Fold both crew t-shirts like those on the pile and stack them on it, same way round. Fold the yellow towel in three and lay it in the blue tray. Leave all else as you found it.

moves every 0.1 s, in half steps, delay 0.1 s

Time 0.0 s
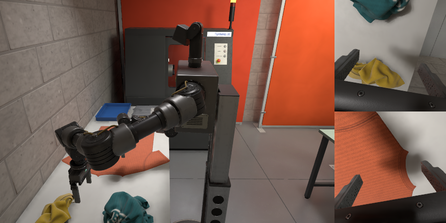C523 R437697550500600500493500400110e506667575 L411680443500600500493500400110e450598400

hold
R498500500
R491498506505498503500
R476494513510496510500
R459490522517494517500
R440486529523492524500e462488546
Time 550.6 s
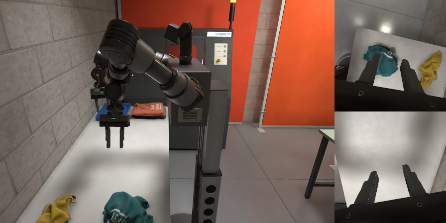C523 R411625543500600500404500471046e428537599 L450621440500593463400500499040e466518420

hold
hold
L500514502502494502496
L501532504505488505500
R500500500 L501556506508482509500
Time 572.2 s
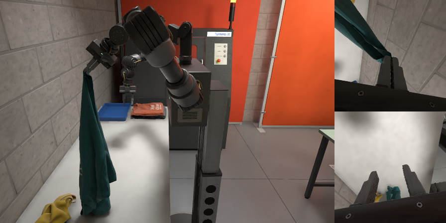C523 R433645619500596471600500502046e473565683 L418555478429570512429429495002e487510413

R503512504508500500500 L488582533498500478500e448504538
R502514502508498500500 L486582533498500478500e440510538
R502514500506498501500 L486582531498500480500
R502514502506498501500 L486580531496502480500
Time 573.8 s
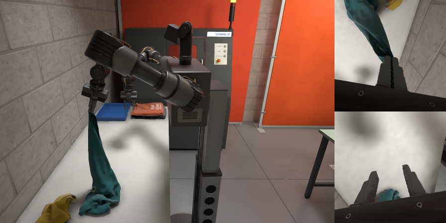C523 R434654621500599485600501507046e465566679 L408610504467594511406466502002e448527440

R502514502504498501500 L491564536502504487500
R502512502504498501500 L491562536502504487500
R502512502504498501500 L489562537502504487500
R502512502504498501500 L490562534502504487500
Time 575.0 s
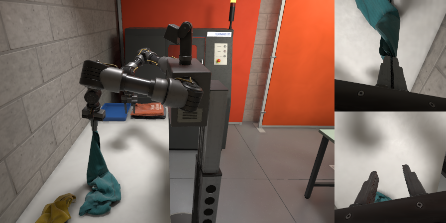C523 R435662622500600494599501512046e459568675 L402647524488598516401486510002e432554461

R502512502504498499500 L492564532505504495500
R502512502504498499500 L492564534505504495500
R502514500 L492564534505504495500
R502514502502496500500 L492564534503504495500e495546538
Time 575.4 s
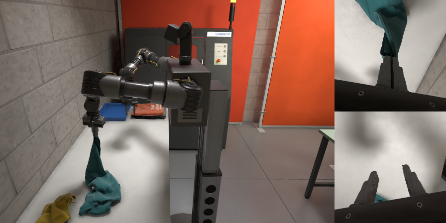C523 R435665622500600496599500514046e457568674 L400659531492598519401490512002e429565467

R502514502502496500500 L492564532503504495500
R502512502504496501500 L492562534503504495500
R502512502 L494562532505504495500
R502512502504498501500 L495556529505504495500
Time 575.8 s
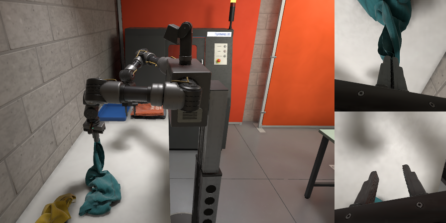C523 R436667622500600498599500516046e456570673 L398672537496598522401493514002e429575474

R502510500 L496546521
R502506500502498500500 L497534517502502498500
L498518509
hold
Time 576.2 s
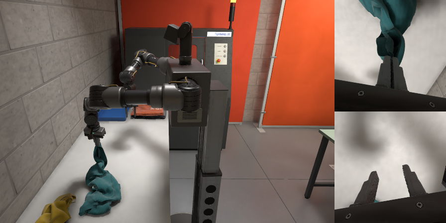C523 R436669622500600500599500517046e455571672 L397681542499597524401495516002e430583480

R500500500
hold
hold
L500500500
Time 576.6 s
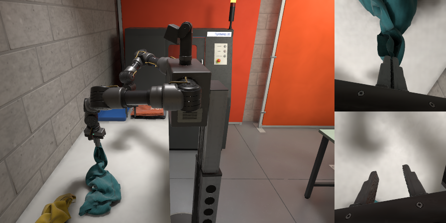C523 R436669623500600500598500517046e455571672 L397682543500597524401495516002e430584481

hold
hold
hold
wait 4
B500500497
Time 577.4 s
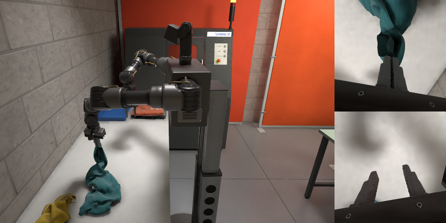C523 R436669623500600500598500517046e455571672 L397682543500597524401496516002e430584481

B500500490
B500500479
R502500502 B500500467
B500500456
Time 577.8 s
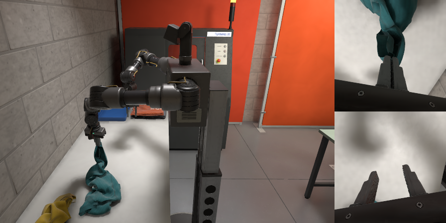C523 R438669625500600500599500515046e458571674 L397682546500597524402496519002e428584484

L503500506 B500500447
R503500504 L503500506500502500500 B500500439
B500500432
L500498500 B500500425
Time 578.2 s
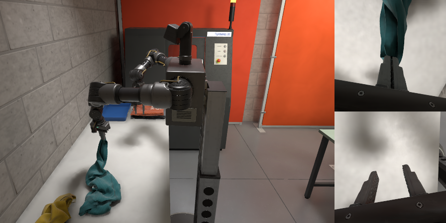C523 R453670639500600500600500500046e480571684 L401682567504597524406496533002e422584501

R502500500 B500500420
B500500418
B500500417
B500500418
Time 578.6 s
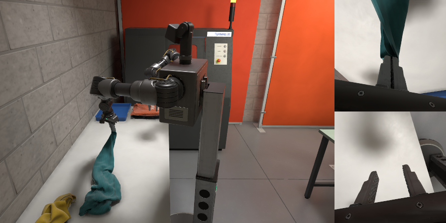C523 R478670655500600500597500478046e515571693 L411682597509597522416496554002e417584527

R502498498 B500500420
B500500422
B500500428
B500500435
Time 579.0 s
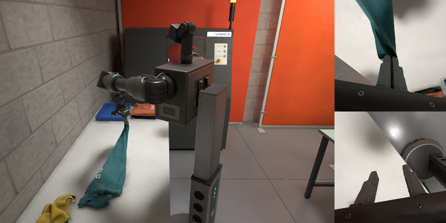C523 R508670665500600500590500456046e552571694 L429682624514597519431496572002e419584555

B500500444
B500500453
R496498499 B500500462
L497500496 B500500474
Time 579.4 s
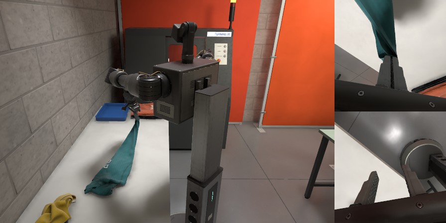C523 R531670668500600500581500441046e579571689 L446682641517597517444496583002e424584575

R496500499 B500500486
R496500499 L495500497
hold
hold
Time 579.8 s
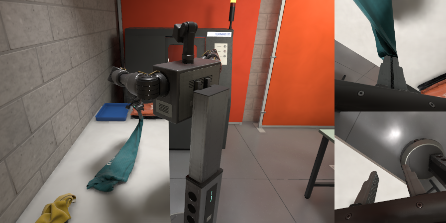C523 R537670668500600500578500437046e586571687 L451682645518597516448496585002e426584580

hold
hold
hold
hold
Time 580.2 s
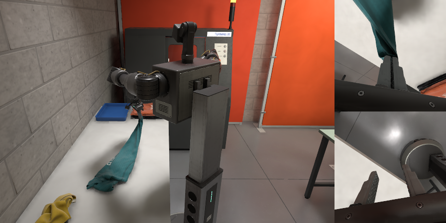C523 R536669668500600500578500437046e586571687 L451682645518597516448496585002e426584580

hold
hold
L504512511503506504500
L508526523505512507500
